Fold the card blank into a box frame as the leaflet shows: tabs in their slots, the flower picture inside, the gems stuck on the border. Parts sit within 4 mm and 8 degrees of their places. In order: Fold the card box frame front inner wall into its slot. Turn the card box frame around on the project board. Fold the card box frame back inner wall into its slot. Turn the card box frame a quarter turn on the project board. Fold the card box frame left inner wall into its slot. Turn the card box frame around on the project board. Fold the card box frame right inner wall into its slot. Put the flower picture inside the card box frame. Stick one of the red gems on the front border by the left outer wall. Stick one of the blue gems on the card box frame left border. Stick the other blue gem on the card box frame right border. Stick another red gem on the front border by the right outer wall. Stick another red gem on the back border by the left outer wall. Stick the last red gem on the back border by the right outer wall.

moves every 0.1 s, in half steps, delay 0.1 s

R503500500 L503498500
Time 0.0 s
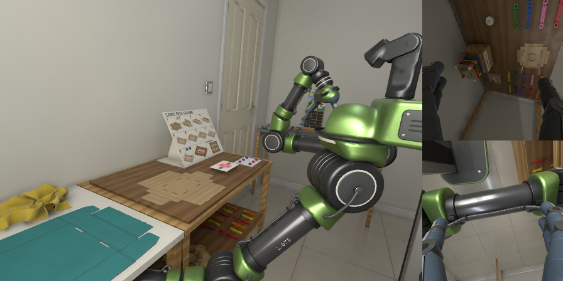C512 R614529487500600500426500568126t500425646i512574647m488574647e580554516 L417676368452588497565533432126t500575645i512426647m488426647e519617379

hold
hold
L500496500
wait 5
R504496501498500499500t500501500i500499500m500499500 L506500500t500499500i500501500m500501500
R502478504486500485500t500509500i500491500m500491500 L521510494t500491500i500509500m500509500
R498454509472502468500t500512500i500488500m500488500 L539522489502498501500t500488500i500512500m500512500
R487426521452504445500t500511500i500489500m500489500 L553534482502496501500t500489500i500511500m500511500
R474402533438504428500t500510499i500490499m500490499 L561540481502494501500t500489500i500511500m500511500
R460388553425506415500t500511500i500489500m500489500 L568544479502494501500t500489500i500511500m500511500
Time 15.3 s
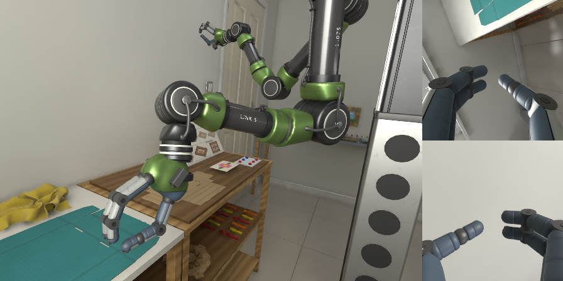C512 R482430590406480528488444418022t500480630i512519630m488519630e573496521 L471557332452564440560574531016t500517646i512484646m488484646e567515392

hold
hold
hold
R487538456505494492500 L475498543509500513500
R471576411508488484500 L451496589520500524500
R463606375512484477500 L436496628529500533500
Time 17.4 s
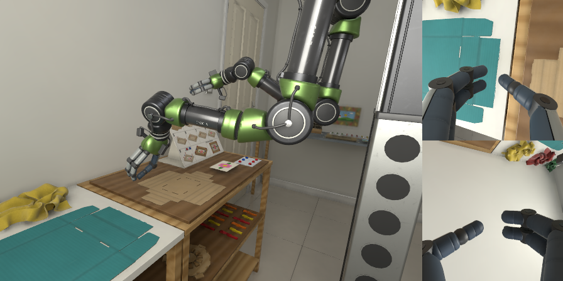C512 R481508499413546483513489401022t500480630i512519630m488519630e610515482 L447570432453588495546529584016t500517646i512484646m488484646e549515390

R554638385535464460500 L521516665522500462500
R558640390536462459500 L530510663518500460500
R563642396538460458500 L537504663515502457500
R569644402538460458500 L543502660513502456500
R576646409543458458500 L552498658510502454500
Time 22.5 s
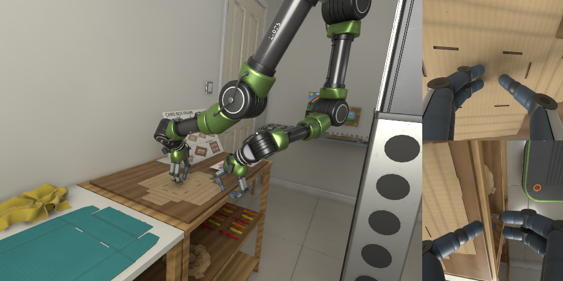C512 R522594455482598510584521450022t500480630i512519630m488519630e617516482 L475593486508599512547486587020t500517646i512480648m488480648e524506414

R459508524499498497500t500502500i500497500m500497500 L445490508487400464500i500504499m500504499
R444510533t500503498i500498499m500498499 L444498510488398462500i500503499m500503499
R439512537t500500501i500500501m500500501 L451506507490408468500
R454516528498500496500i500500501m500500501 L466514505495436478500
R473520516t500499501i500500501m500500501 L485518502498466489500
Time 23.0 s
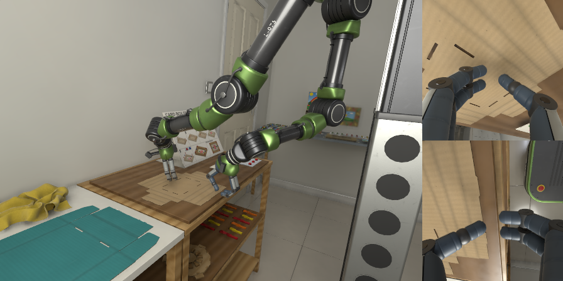C512 R514596459483598510585519451016t500483629i512516630m488516630e612516479 L465592488524596514482490598016t500517646i512484647m488484647e518503416

R490522508 L497522501
R498520503498500499500 L503524499
L503522499
L503520499499500502500i500500502
R497504501
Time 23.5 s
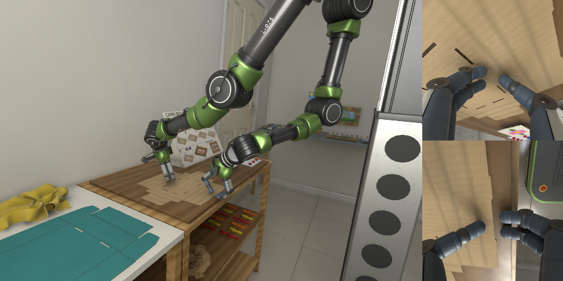C512 R511599461485598509585517451017t500482630i512516631m488516631e608515478 L463595488526595517467493594016t500517646i512485644m488484647e514500418

Li500499504
hold
Li500498505
R495504504
R490504505
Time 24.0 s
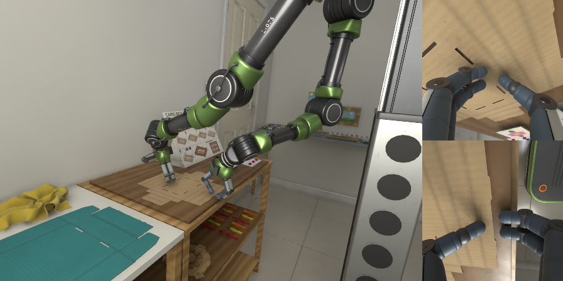C512 R511599461485599508585517451017t500482630i512516630m488516631e608515478 L463595488526595516466493594016t500517646i512484644m488484647e514500419

R486504508 Li500499505
R482504510 Li500498505
R481504512
R481502512
R486502510506500506500
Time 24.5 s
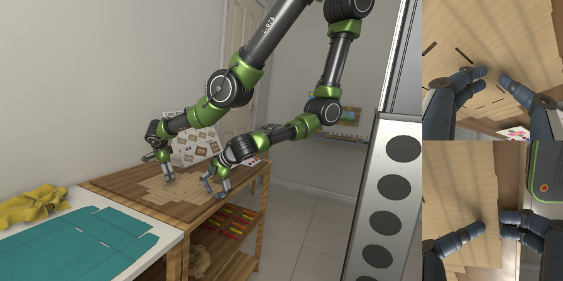C512 R509599462485599508585517451017t500482630i512517631m488516631e606515477 L463594489525595516466494594016t500517646i512484646m488484647e514500419

R490500508511500516500i500499500m500499500
R494496506516500527500 Li500497504
R495494504517500532500i500496499
R495490504515500528500m500495499
R495486504512500519500i500495499 Li500496504
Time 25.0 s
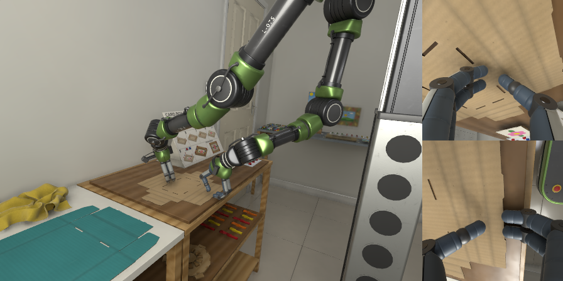C512 R508598463474595515582530452020t500482630i512520632m488520632e608515478 L463594488525595516466493594016t500517646i512485646m488484647e514500419

R493482503506500509500i500494498m500494498
R492480505502500501500i500493498m500493498
R490484505498500499500i500493497m500493497 Li500496504
Ri500493497m500493497 L504522498
R491496506i500493497m500493497
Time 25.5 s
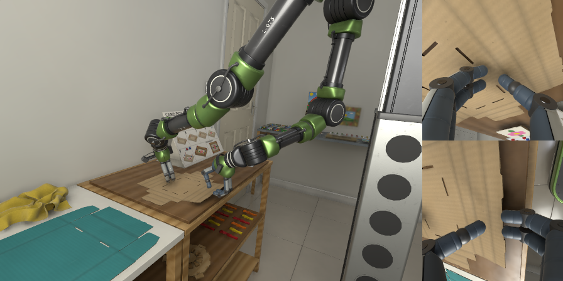C512 R508595463467593519580538454019t500482630i512518631m488518631e611515479 L463594488525595516466494594016t500517646i512485646m488484647e514500419

Ri500493498 Li500495504
Rm500493498
hold
hold
Li500494504
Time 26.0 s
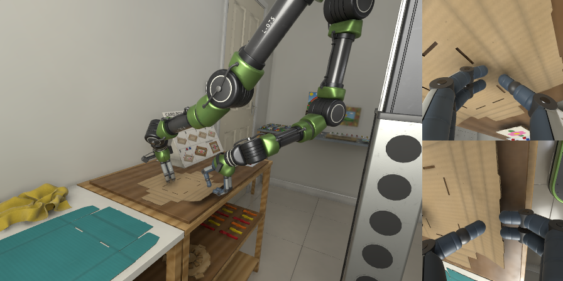C512 R508594463467593519580538453017t500482630i512516630m488516630e611515479 L463594488525595516466493594016t500517646i512485646m488484647e514500419

R490500505
R489496507499500497500
R485492509498500496500
R482488510498500496500
R478488512498500496500 Li500493504
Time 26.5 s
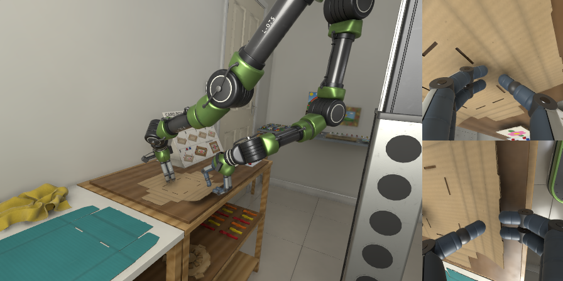C512 R508594463468593518580536453017t500482630i512516630m488516630e611515479 L463594488525595516466493594016t500517646i512485646m488484647e514500419

R477490514496500495500i500495499m500495499
R474492515497500493500
R474494515
R477496514i500495500 Li500492504
R491494506i500496501
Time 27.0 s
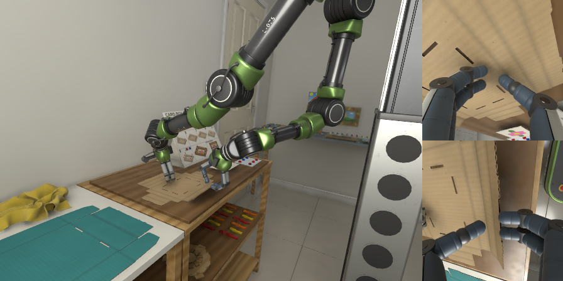C512 R506591465472595516582532453016t500482630i512515629m488515629e610515479 L463594488525595516466493594016t500517646i512485646m488484647e514500419

R507496497499500497500i500498502m500498502
R519504488i500500502m500500502
R527514484i500504501m500503501
R527528484498500499500m500504500
R522538488m500504500
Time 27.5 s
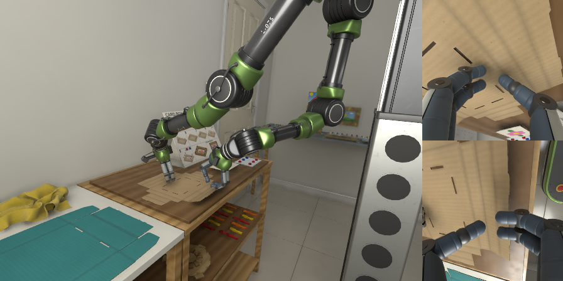C512 R507590464473595516582531453013t500482630i512513631m488512630e611515479 L463594489526595516466494594017t500517646i512483646m488484647e514500419

R513532491i500502500 Li500494504
R505518496
hold
hold
Li500495505
